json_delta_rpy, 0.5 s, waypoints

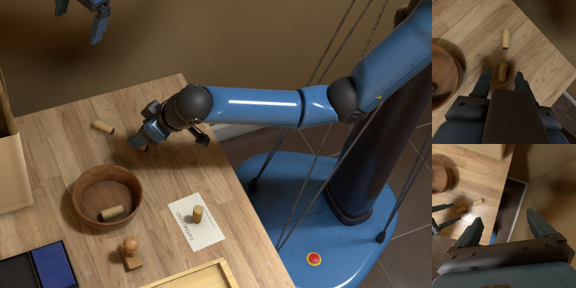R 675 -217 235, 24 3 -97, 44 -89 8, 94. L 602 -19 60, 31 -43 -85, -82 -58 0, 52. Camera 955 859 1359, -31 -50 -81, -91 41 10

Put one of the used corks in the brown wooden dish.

{"right": {"position": {"x": 0.9, "y": 0.0, "z": -0.5}}, "left": {"position": {"x": 14.2, "y": -18.3, "z": -36.5}, "rotation": {"roll": 0.0, "pitch": -0.1, "yaw": 0.1}}}
